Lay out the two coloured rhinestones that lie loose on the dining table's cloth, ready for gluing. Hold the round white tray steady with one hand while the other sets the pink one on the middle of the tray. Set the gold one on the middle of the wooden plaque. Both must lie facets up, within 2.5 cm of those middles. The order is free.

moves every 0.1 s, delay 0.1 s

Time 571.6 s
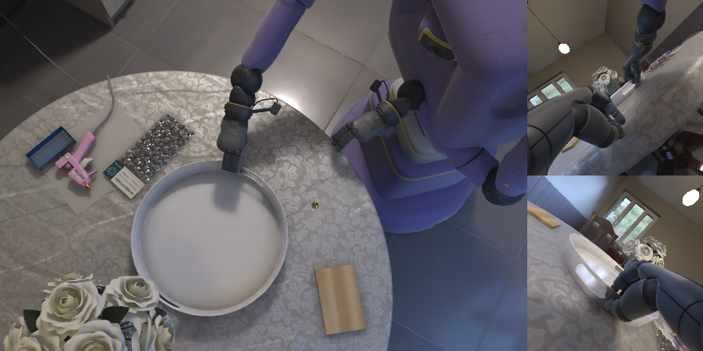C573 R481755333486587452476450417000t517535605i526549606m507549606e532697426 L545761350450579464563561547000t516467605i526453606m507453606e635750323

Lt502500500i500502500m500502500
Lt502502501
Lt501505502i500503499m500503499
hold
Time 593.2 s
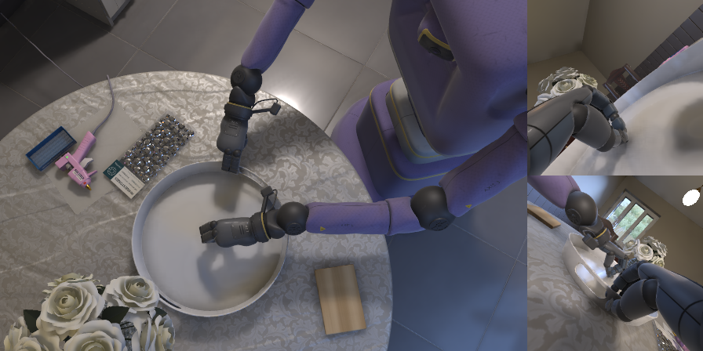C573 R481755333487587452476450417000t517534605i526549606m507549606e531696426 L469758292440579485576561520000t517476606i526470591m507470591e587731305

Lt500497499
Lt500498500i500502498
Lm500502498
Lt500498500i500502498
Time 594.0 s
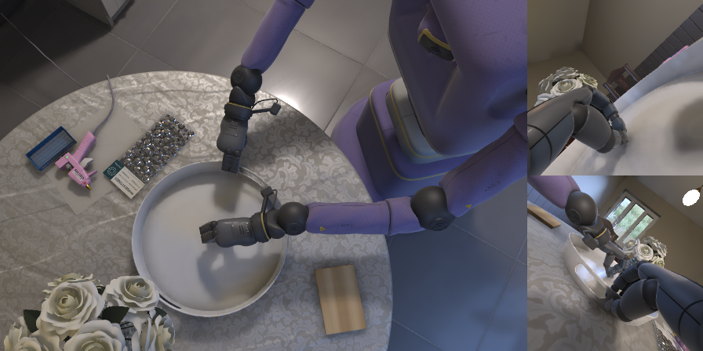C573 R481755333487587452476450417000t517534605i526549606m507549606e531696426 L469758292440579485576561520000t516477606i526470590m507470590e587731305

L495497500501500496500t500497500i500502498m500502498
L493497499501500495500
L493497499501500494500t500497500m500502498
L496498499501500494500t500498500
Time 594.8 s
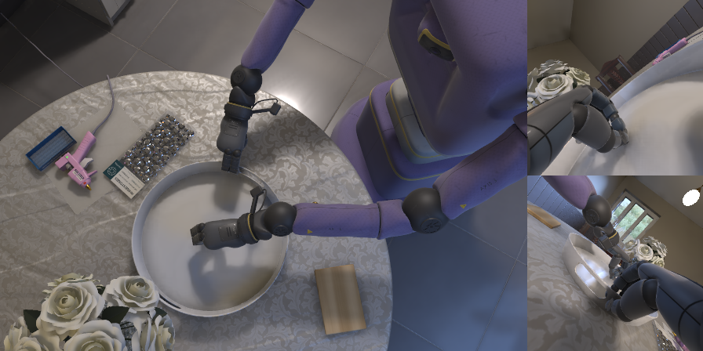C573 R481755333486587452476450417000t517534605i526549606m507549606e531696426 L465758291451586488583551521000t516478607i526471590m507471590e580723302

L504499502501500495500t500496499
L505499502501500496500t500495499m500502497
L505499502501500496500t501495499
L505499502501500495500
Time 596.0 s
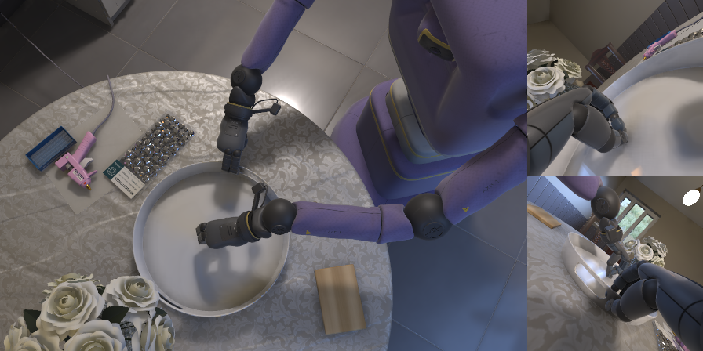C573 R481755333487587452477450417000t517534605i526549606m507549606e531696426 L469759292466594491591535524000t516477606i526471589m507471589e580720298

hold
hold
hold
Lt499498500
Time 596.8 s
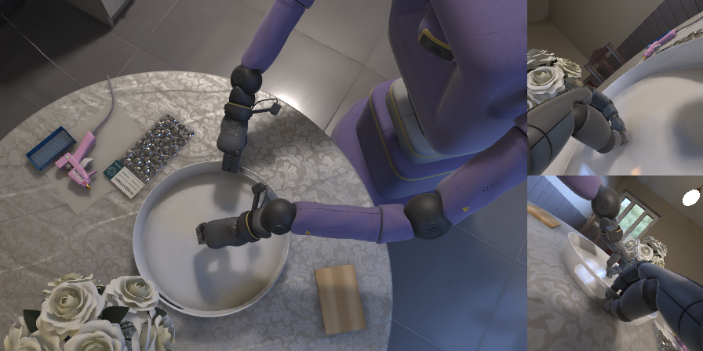C573 R481755333487587452477450417000t517534605i526549606m507549606e531696426 L469759292467594492591534524000t516477606i526471589m507471589e580720298

L503499501501500496500t498498500
L502500502501500495500
L502500502501501495500
L503500502501501496500
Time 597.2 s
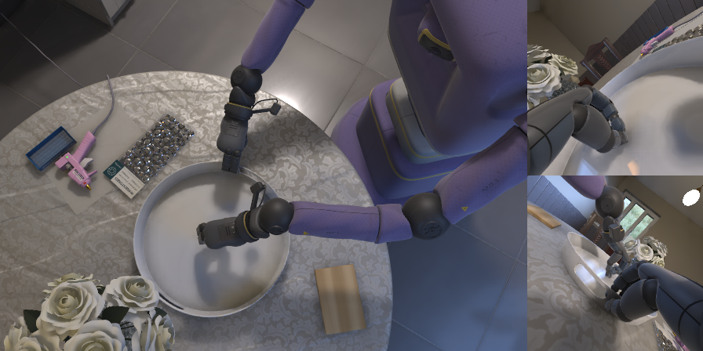C573 R481755333487587452477450417000t517534605i526549606m507549606e531696426 L470759292473596493593527524000t516477606i526471589m507471589e578719298

L503500501500500497500t499498499
L503499501500500497500t499499500
hold
Lt499499500
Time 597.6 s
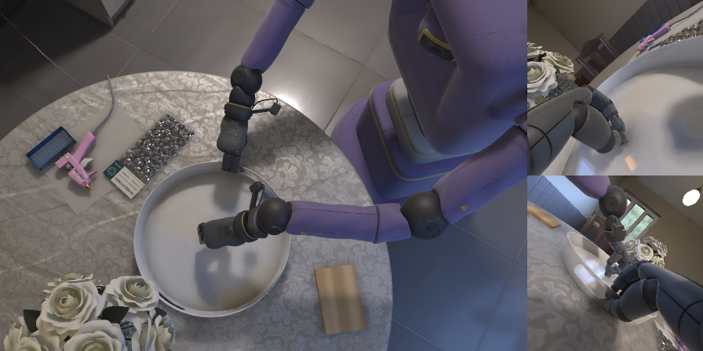C573 R481755333487587452477450417000t517534605i526549606m507549606e531696426 L471759293478597494594523524000t516477606i526471589m507471589e577717298

hold
hold
L501499501501500499500
L502500502501500497500t499499500
L502500503501500495500
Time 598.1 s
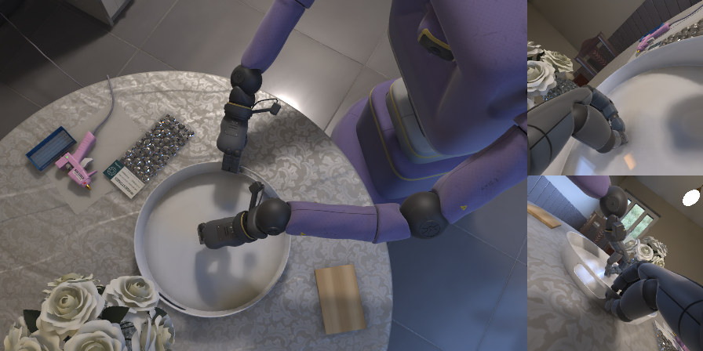C573 R481755333487587452477450417000t517534605i526549606m507549606e531696426 L471759292480598495595521524000t516477606i526471589m507471589e577717298

L502500504501500494500
L502500504501500493500
L502500504502500493500
L502500504502500493500i500501498
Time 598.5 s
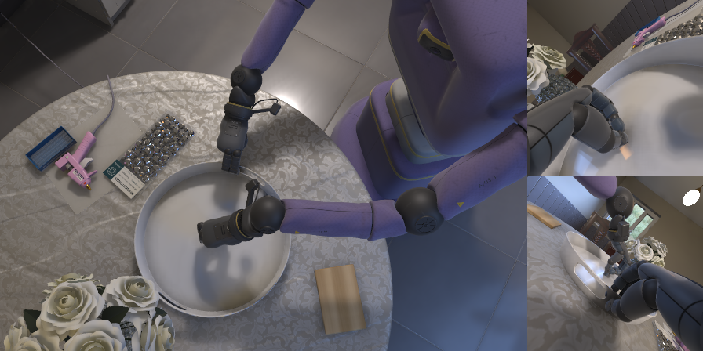C573 R481755333487587452477450417000t517534605i526549606m507549606e531696426 L471760294489599497596511524000t516477606i526471589m507471589e574714300

L502500504501500494500
L502500504501500494500
L502500504501500493500m500502498
L503500504501500494500t500499500
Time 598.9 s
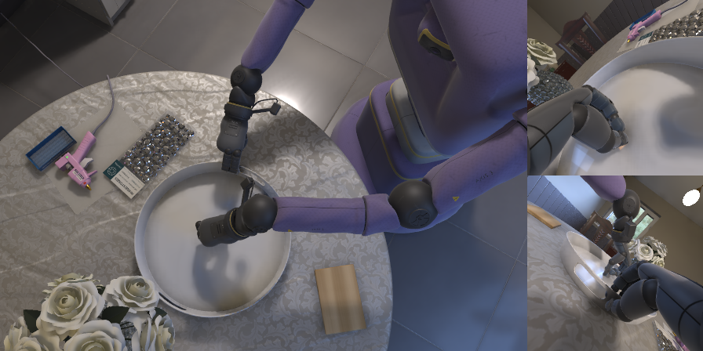C573 R481755333487587452477450417000t517534605i526548606m507549606e531696426 L472760295499600500597501525000t515477606i526471588m507471588e570711302

L503500504501500496500
L502499502501500498500m500502498
hold
L502499501
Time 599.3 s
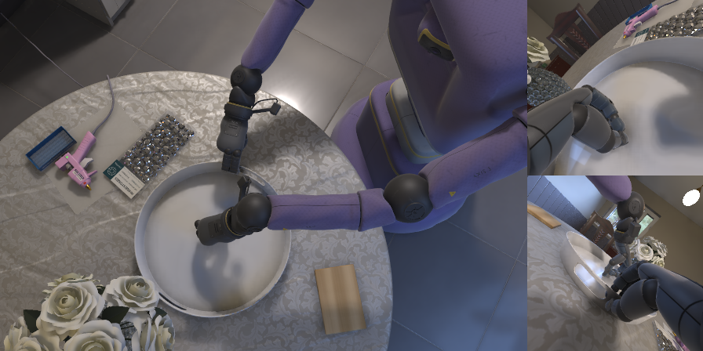C573 R481755333487587452477450417000t517534605i526548606m507549606e531696426 L472761296505600502597495524000t516478606i526471588m507471588e567708304

hold
Lt500499500i500501498m500502498
hold
L502498501
L502497501m500502498
L502496500
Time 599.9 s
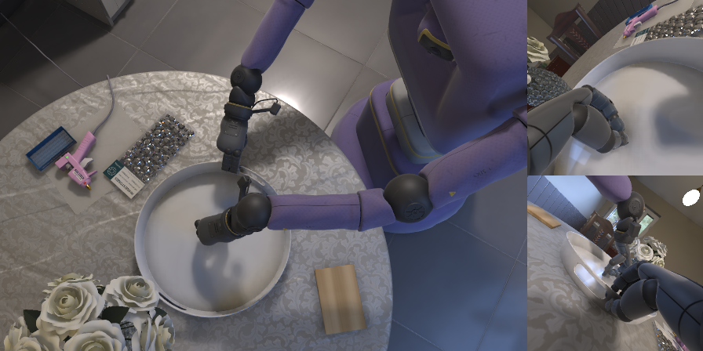C573 R481755333487587452477450417000t517534605i526549606m507549606e531696426 L472761296505600502597495524000t516478607i526472588m507472588e567708304

L501495500m500502498
L501496501i500501498
hold
Lm500502498
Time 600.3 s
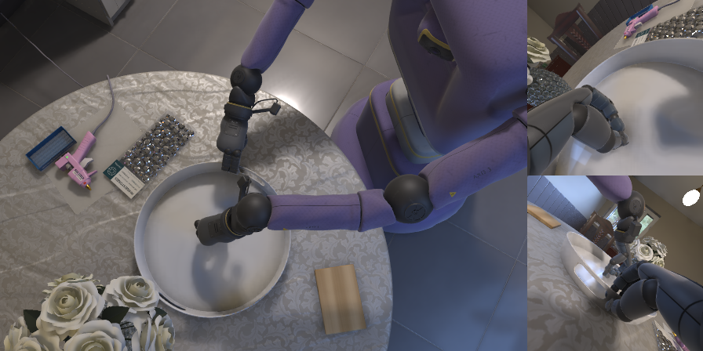C573 R481755333487587452477450417000t517534605i526549606m507549606e531696426 L472760296505600502597495525000t516478607i526472587m507472587e567708304

hold
Lm500502498
hold
hold
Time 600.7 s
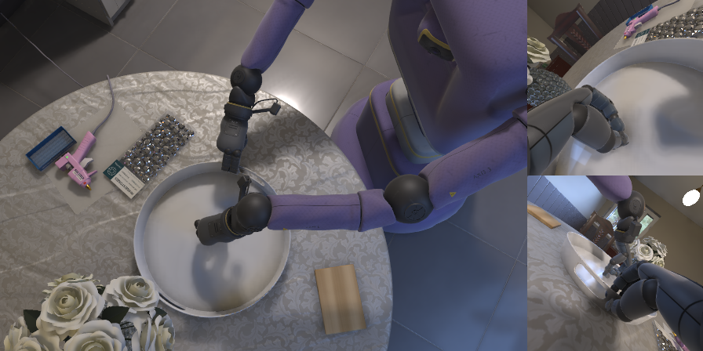C573 R481755333487587452477450417000t517534605i526549606m507549606e531696426 L472760296505600502597495525000t516478607i526472587m507472587e567708304

L502498502
L503499504
Rt502515494 L503500505
L503500505
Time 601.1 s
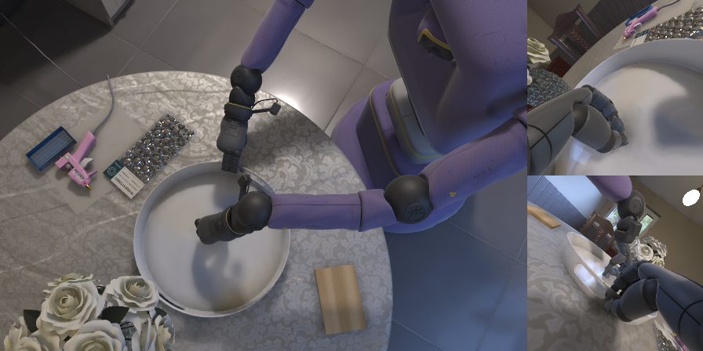C573 R481755333487587452477450417000t517534605i526549606m507549606e531696426 L472760296505600502597495525000t516478607i526472587m507472587e568708304

L502499507
L502499507i500501499
L501498507
L501498507
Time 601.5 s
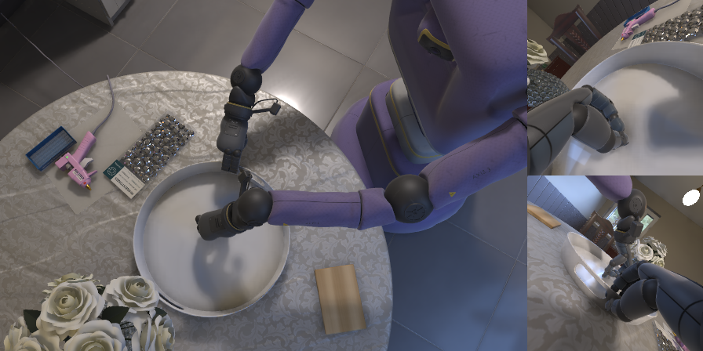C573 R481755333487587452477450417000t517534605i526548606m507549606e531696426 L472761298505600501597495525000t516478607i526472587m507472587e568709304

L499498507m500502498
L499499506
hold
L502498501
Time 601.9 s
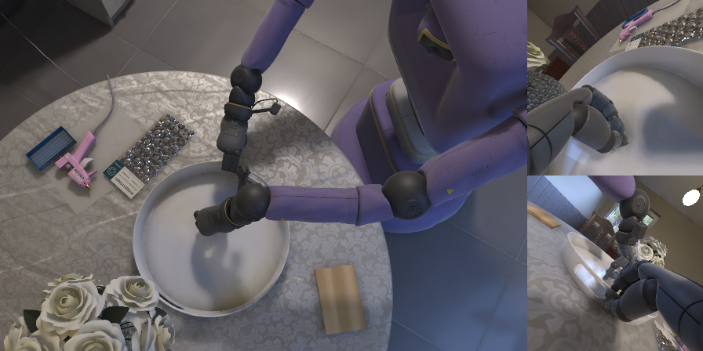C573 R481755333486587452477450417000t517534605i526548606m507549606e531696426 L471761301505600502597495524000t516479607i526472587m507472587e567709306

hold
hold
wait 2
Lt499498500
hold
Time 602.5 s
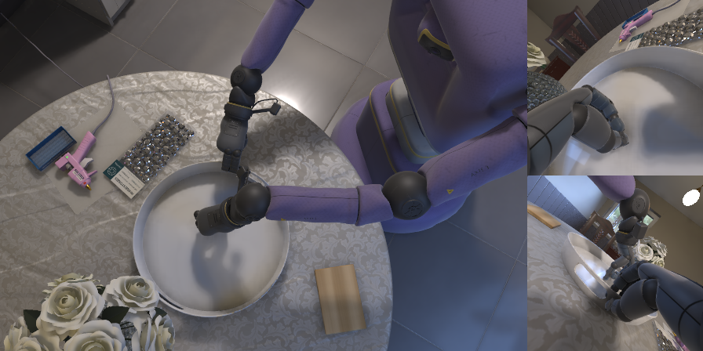C573 R481755333487587452477450417000t517534605i526548606m507549606e531696426 L471761301505600502597495525000t516479607i526472587m507472587e567709306

hold
Lt498498499
hold
Li500498502m500498502
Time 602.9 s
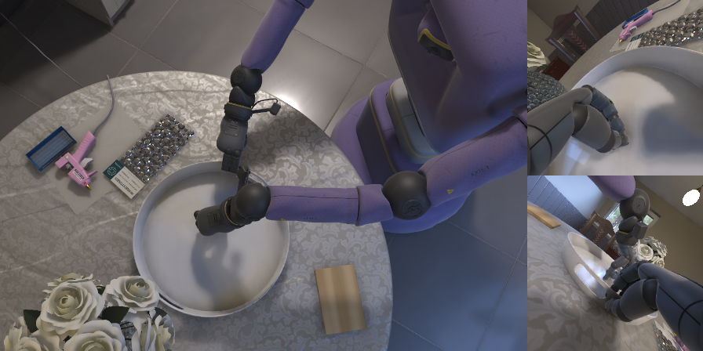C573 R481755333487587452477450417000t517534605i526549606m507549606e531696426 L471761301505600502597495525000t516479607i526472587m507472587e567709306

Lt500498500
hold
L502498501i500498502m500498502
Lt500499500i500498502m500498502
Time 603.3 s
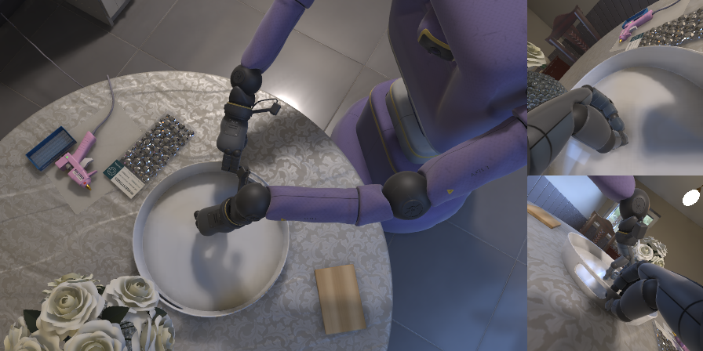C573 R481755333486587452477450417000t517534605i526548606m507549606e531696426 L472761301505600502597495525000t516478607i526470589m507470588e567709306

Li500498502
hold
Li500499502m500500501
Lm500500501
hold
Li500499501m500500501
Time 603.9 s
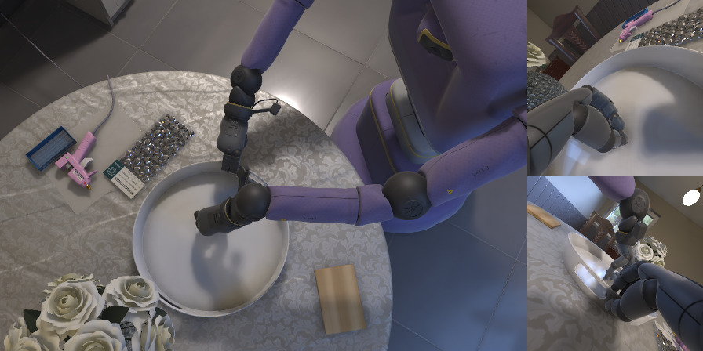C573 R481755333486587452477450417000t517534605i526548606m507549606e531696426 L472761301505600502597495525000t516477607i526468592m507468592e567709306

Li500499501
Li500499501m500500501
Li500497502m500497502
hold
Li500497502m500497502
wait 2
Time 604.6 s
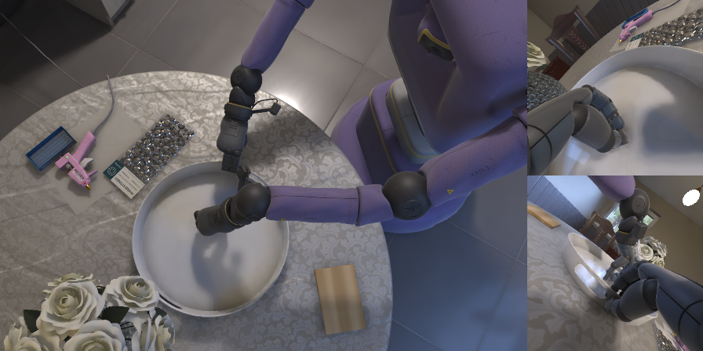C573 R481755333486587452477450417000t517534605i526548606m507549606e531696426 L472761301505600502597495525000t516477607i526465594m507465594e567709306

hold
Li500499502m500500501
hold
Li500498502
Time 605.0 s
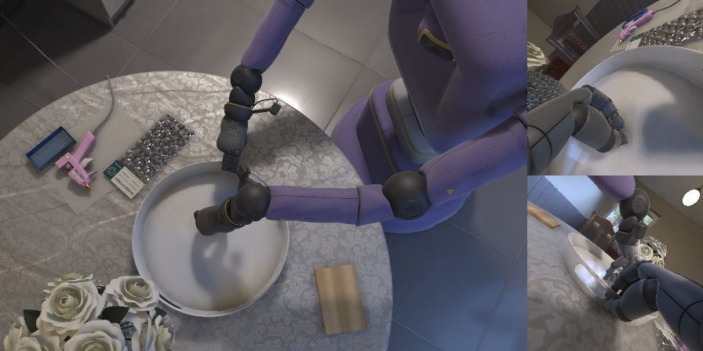C573 R481755333486587452477450417000t517534605i526548606m507549606e531696426 L472761301505600502597495525000t516477607i526465594m507465594e567709306

hold
Li500497502m500499501
hold
hold
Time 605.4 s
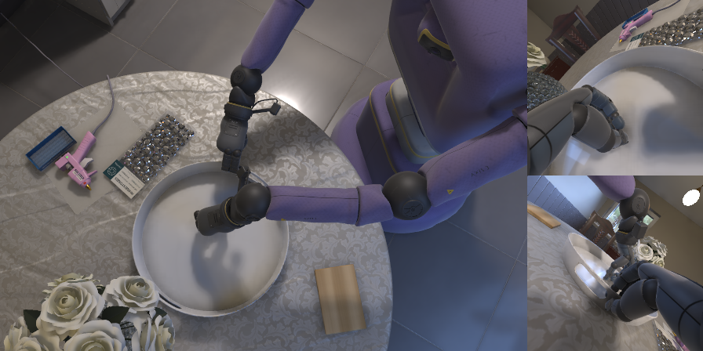C573 R481755333486587452477450417000t517534605i526548606m507549606e531696426 L472761301505600502597495525000t516477607i526465595m507465595e567709306

Lt500502500i500499501
Lt502502500
Lt504502499m500501500
Lt502502500i500499501
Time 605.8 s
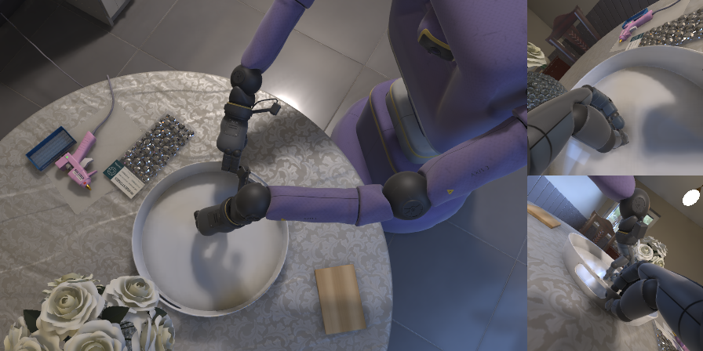C573 R481755333486587452476450417000t517534605i526549606m507549606e531696426 L472761301505600502597495525000t517478607i526464595m507464595e567709306

Lt500503500i500499501m500501500
L502498501t498505500
Lt497504500i500499501m500500501
Lt497505500i500499501
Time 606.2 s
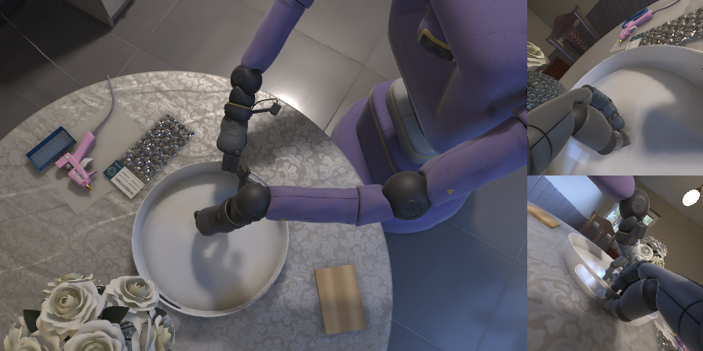C573 R481755333486587452477450417000t517534605i526548606m507549606e531696426 L472761301505600502597495525002t518481606i526464596m507464596e567709306

Lt498505500i500499501m500500501
Li500499501m500500501
Lt500504500i500499501m500500501
Lt500503500i500499501m500499501
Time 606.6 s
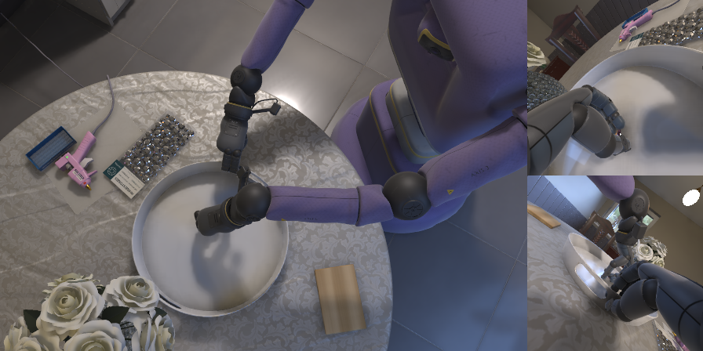C573 R481755333486587452477450417000t517534605i526548606m507549606e531696426 L472761301505600502597495525008t516487606i526463597m507463597e567709306

Lt500503500i500499501
Lt500503500i500499501
Lm500500501
Lt500502500m500500501
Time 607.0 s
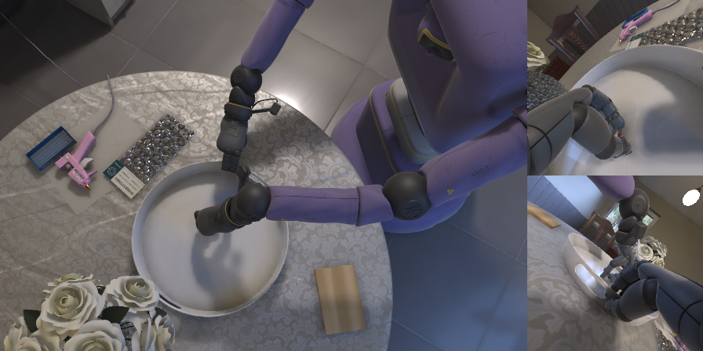C573 R481755333486587452477450417000t517534605i526548606m507549606e531696426 L472761301505600502597495525012t516490606i526463598m507463598e567709306

Lt500502499i500499501m500500501
Li500499501
Lt500502499m500500501
Lt500501500i500499501m500500501
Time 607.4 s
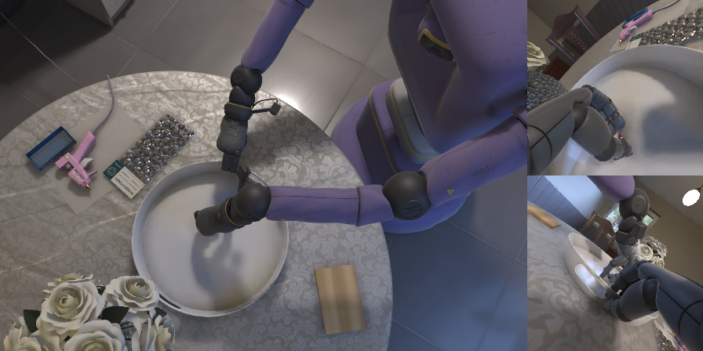C573 R481755333486587452476450417000t517534605i526548606m507549606e531696426 L472761301505600502597495525014t515492606i526462599m507462599e567709306

hold
hold
hold
hold
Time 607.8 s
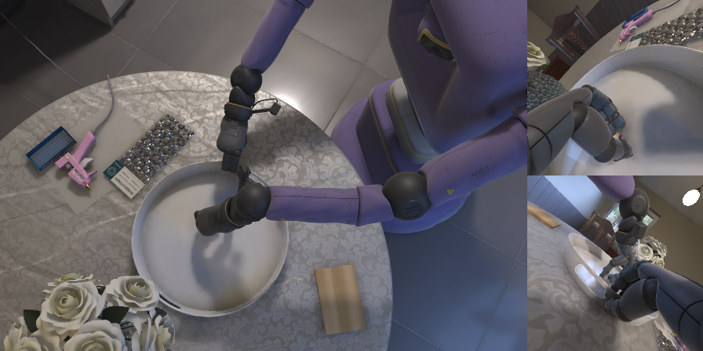C573 R481755333486587452476450417000t517534605i526548606m507549606e531696426 L472761301505600502597495525016t515493606i526461600m507461600e567709306

Li500503498m500503498
hold
Li500503498m500503498
Li500502498m500503498
hold
Li500501499m500502498
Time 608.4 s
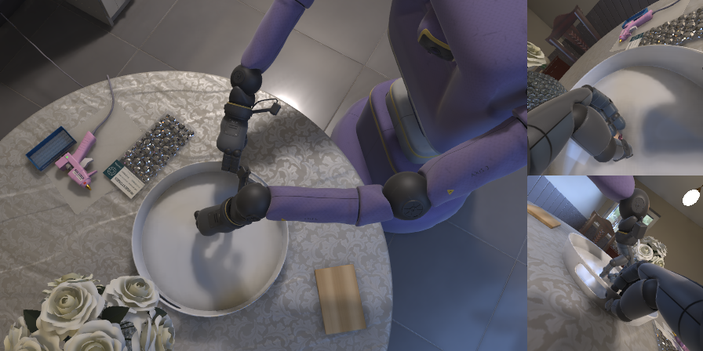C573 R481755333486587452477450417000t517534605i526548606m507549606e531696426 L472761301505600502597495525013t515493606i526465598m507465598e567709306

Li500501499
hold
Li500500499m500501499
Li500500499m500501499
Lm500501499
Li500500499m500501499
Lt499495500m500501499
Lt499496500i500500499m500501499
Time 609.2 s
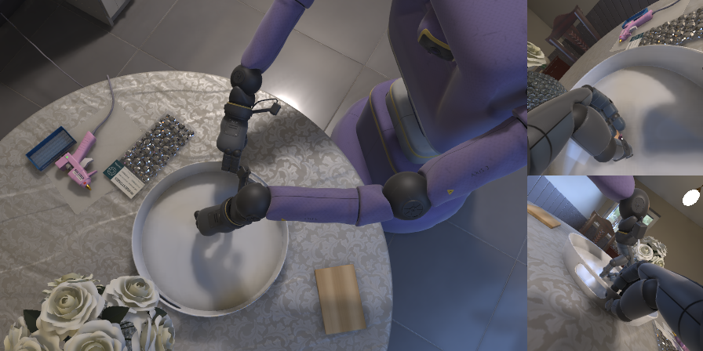C573 R481755333486587452476450417000t517534605i526548606m507549606e531696426 L472761301505600502597495525011t515493606i526467595m507467595e567709306

Lt499496500i500500499m500501499
Lt500497500
Lt500497500
Lt500497500
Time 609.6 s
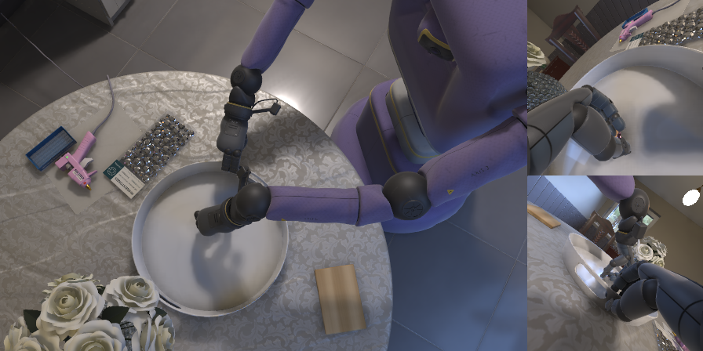C573 R481755333486587452476450417000t517534605i526548606m507549606e531696426 L472761301505600502597495525006t514489606i526467594m507467594e567709306

hold
Lt500498500
Lt500498500
Lt500498500
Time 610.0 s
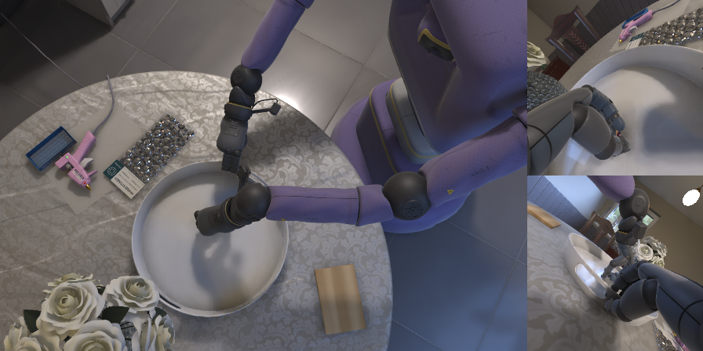C573 R481755333486587452476450417000t517534605i526548606m507549606e531696426 L472761301505600502597495525003t515486606i526467594m507467594e567709306

Lt500498500
Lt500498500
Lt500498500
Lt500498500
